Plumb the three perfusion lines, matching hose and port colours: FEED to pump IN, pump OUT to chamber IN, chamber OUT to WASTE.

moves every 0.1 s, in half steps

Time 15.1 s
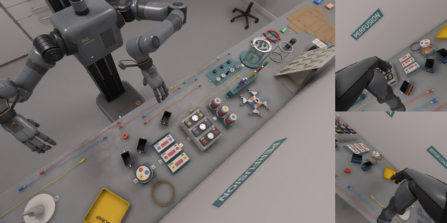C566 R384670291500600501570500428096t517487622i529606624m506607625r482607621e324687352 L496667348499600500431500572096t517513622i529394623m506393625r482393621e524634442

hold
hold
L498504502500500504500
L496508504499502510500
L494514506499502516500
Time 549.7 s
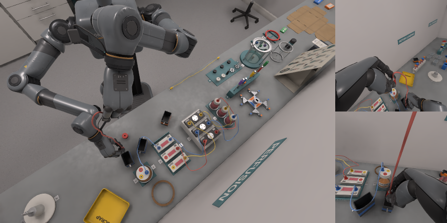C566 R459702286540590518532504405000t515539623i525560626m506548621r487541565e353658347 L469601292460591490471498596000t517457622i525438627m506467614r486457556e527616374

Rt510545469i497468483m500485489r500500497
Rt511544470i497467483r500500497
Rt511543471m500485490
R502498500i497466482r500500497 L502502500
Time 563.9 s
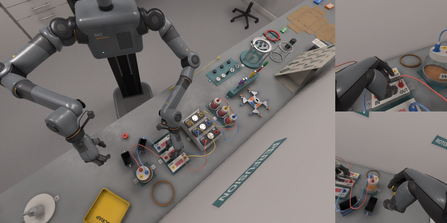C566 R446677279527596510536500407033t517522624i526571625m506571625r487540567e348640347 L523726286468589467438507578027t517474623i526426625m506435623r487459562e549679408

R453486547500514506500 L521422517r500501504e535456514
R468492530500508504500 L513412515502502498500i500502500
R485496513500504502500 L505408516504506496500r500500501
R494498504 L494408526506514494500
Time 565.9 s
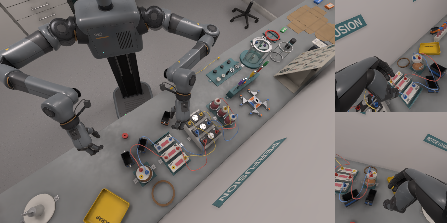C566 R442675288525597509531501405033t517522624i526571625m506571625r487540567e342637353 L524675314475597493469499595032t517478623i526429624m506429625r487460566e566645422

R504496506 B468499541
L503494514 B459499548
B454498553
L496496506 B453498556
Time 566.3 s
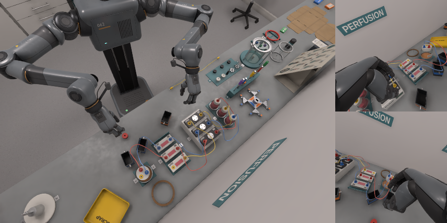C566 R463674310523597512547500412033t517522624i526571625m506571625r487540567e351637354 L538674350477597488453500588032t517478623i526429624m506429625r487460566e561645459

R498502498 B457499553
B465499542
R500504494 B476500529
B489501512
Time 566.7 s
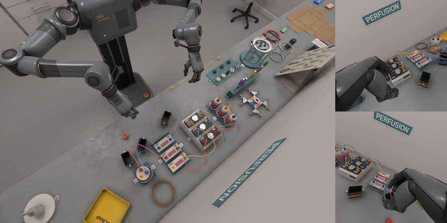C566 R473674328521597515558500418033t517522624i526571625m506571625r487540567e360637358 L543674377479596485442500582032t517478623i526429624m506429625r487460566e552645492

R496504492 L499504490
hold
hold
R502498502
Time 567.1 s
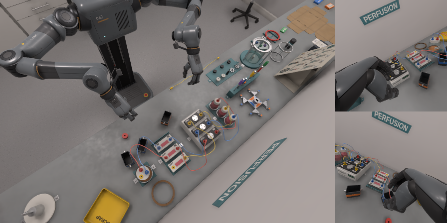C566 R472675325521597515557500418033t517522624i526571625m506571625r487540567e358637359 L542675374479597486443500582032t517478623i526429624m506429625r487460566e552646491

hold
hold
L500500498
hold
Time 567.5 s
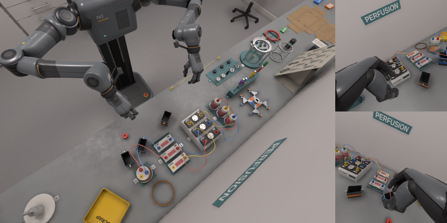C566 R473675326521597515557500418033t517522624i526571625m506571625r487540567e359637358 L543675375479597485443500582032t517478623i526429624m506429625r487460566e552645492

hold
B500500500
Lt500502501i500497501m500502499
Lt500512502i501487503m500514490
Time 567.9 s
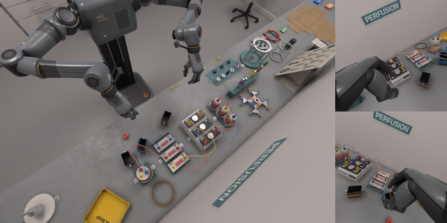C566 R473674326521597515558500418033t517522624i526571625m506571625r487540567e359637358 L543674375479597485443500582034t517479624i526427625m506431624r487460566e552645492

Lt500524501i502475501m500524473
Lt500530498i503471498m500522462
Lt500524497m500513466
Lt500514497i501490497m500504480
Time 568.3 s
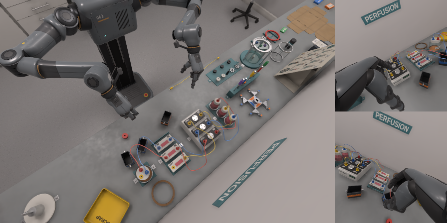C566 R473675326521597515558500418033t517522624i526571625m506571625r487540567e359637358 L543675375479597485443500582067t517509623i529396624m506456583r487460566e552645492

Lm500502491
Lm500500495
Lt500499500i500501500m500500496
L502502506t500493502i499505500
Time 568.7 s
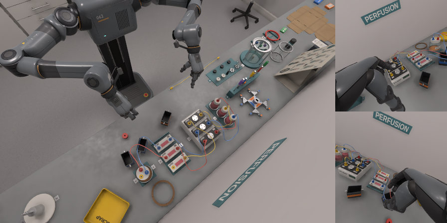C566 R473675326521597515558500418033t517522624i526571625m506571625r487540567e359637358 L543675375479597485443500582067t517512622i528401626m506457576r487460566e552645492

L507506512t500489502i499509500
L513512523502498498500t500486501i499507499
L520518533502496496500t500487496
L529524544502496496500t501490493i500505493
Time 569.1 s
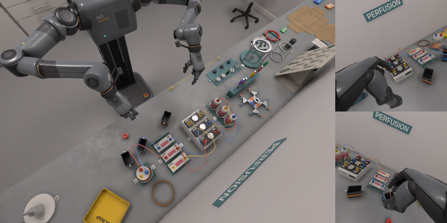C566 R473675326521597515558500418033t517522624i526571625m506571625r487540567e359637358 L547678381481597486441500581046t517495622i527410625m506457575r487460566e551644497

L533526548504496496500t500489486i499510487
L539530548504494496500t500489487i499511485
L543530547504494496500t500490491i500510489
L543530545504496496500t500490496i499510495
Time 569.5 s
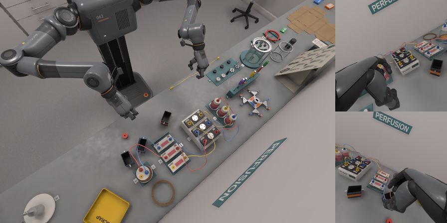C566 R473675326521597515558500418033t517522624i526571625m506571625r487540567e359637358 L556684392484598488438499578026t517483608i527424609m506457575r487460566e549641507

L541530545504496496500t500490499i499510499
L541530549504494496500i500504500
L543528551504494494500t501491497i499508496m500500498r500500499
L541528551504496494500t500503500i500503500m500499500r500500501
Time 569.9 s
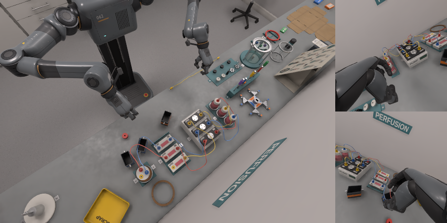C566 R473675326521597515558500418033t517522624i526571625m506571625r487540567e359637358 L566691402488599491435499576010t518472607i526434607m506457574r487460566e547636515

L539528550504496496500t500502500i500504501
L537530552504496496500t500501501i500501502m500500501r500500501
L535528554504494496500
L533528556504494496500t500497499i500504498
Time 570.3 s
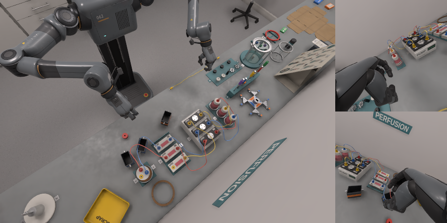C566 R473675326521597515558500418033t517522624i526571625m506571625r487540567e359637358 L574698414491599493432499573011t518473607i526436609m506456575r487460567e543629522

L533528556504496496500t501487495i499513493m500500497r500500497
L531528558504496496500t500499500i500499500m500499500r500500499
L528530560502494494500m500500501
L524530560502494494500r500500501
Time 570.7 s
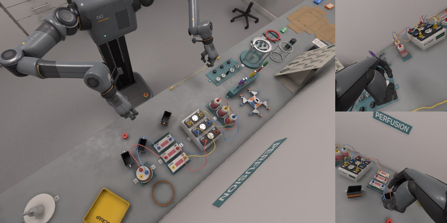C566 R473675326521597515558500418033t517522624i526571625m506571625r487540567e359637358 L581704427495600496429500571007t518470607i525437608m506456575r487460566e539620525

L522530561504496496500r500500501
L518528561504496496500
L512530561504494496500
L507536557504494496500
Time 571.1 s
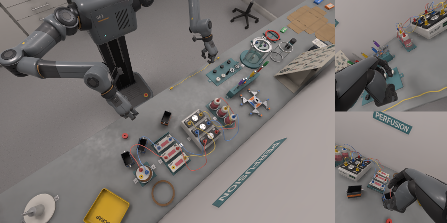C566 R473675326521597515558500418033t517522624i526571625m506571625r487540567e359637358 L585711440498600499427500568009t518472607i526436609m506456575r487460567e535613526

L503540548
L500550532502498498500
L499558520
L501564510
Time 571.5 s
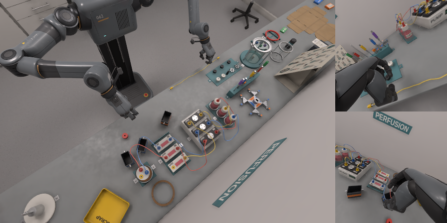C566 R473675326521597515558500418033t517522624i526571625m506571625r487540567e359637358 L585723447500600500426500567009t518472607i526436609m506456575r487460567e536617527

L502564502
L498558500
L498546498
L500530498
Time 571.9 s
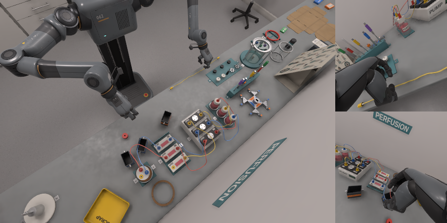C566 R473675326521597515558500418033t517522624i526571625m506571625r487540567e359637358 L585735447499600500426500567009t518472607i526436609m506456575r487460567e540628527

L500518500
L500508502
L500502500
hold
hold
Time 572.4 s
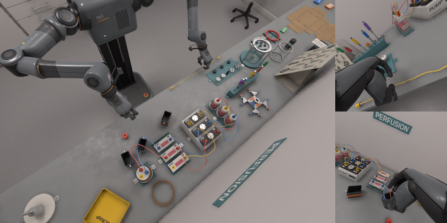C566 R473675326521597515558500418033t517522624i526571625m506571625r487540567e359637358 L585736447500600500426500567009t518472607i526436609m506456575r487460567e540631527

hold
hold
L500514498
L502528496
L504538494500500498500
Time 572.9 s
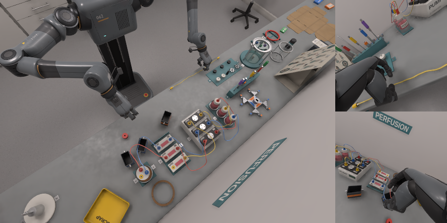C566 R473675326521597515558500418033t517522624i526571625m506571625r487540567e359637358 L585740446500600500426500567009t518472607i526436609m506456575r487460567e540634527

L506542492
L502536496
L500524498e504522494
L500516500e504510492
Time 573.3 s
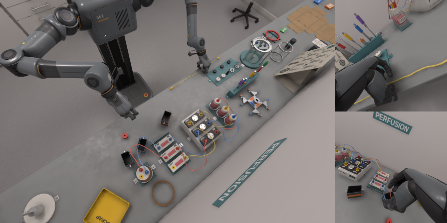C566 R473674326521597515558500418033t517522624i526571625m506571625r487540567e359637358 L586747446500600500426500567009t518472607i526436609m506456575r487460567e541642526

L500512500e502508496
Le500506500
Li500500501
Lt499500501
hold
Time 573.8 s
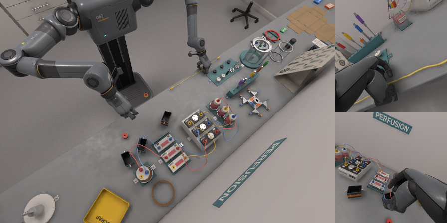C566 R473674326521597515558500418033t517522624i526571625m506571625r487540567e359637358 L586748445501600500426501567008t517471607i525437608m506456575r487460567e542643526

Lt500498501i500502501
Lt500496501i500504501
L498504502
Li500505500
Lt500498500i500505500
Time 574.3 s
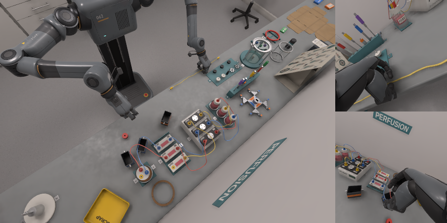C566 R473675326521597515558500418033t517522624i526571625m506571625r487540567e359637358 L586748445501600500426501567002t518467607i525442609m506456575r487460567e542642526

L500504502t500498500i500505500
Lt500498500i500504500
Lt500497500i500504500
Lt500497501i500504501
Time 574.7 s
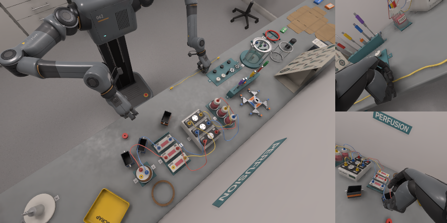C566 R473675326521597515558500418033t517522624i526571625m506571625r487540567e359637358 L586748445501600500426501567000t518465607i524447608m506456575r487460567e542642526

Lt500497501
Lt500497501
L498500502t500496500i500504499
L498496500t500496500
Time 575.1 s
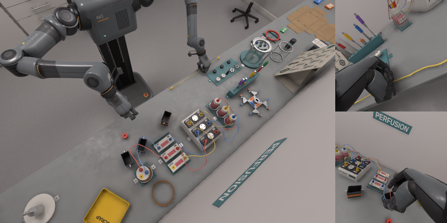C566 R473675326521597515558500418033t517522624i526571625m506571625r487540567e359637358 L586747446501600500426500567000t518462608i524449610m506456575r487460567e542642526

L500492500t500495499
L500486500t500497498m500500499
L500478500t500495497i500505496m500500497r500500497
L500474500
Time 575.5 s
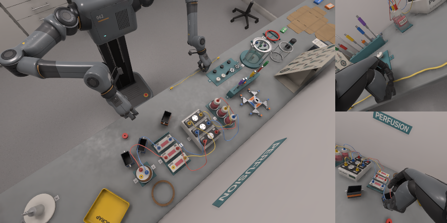C566 R473675326521597515558500418033t517522624i526571625m506571625r487540567e359637358 L586744446501600500426500567000t518462608i524449610m506456573r487460565e541639526

L500468500m500500497r500500497
L500464500m500500497r500500497
L500476500m500500497r500500497
Lm500500497r500500497
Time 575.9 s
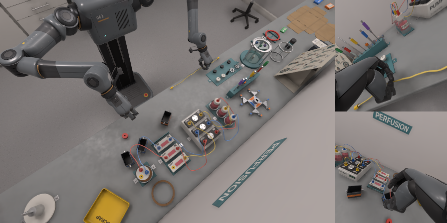C566 R473675326521597515558500418033t517522624i526571625m506571625r487540567e359637358 L586738446501600500426500567000t518462608i524449610m506456570r487460561e541634527

Lm500500497r500500497
Lm500500497r500499498
Lm500500497r500499498
Lr500499499
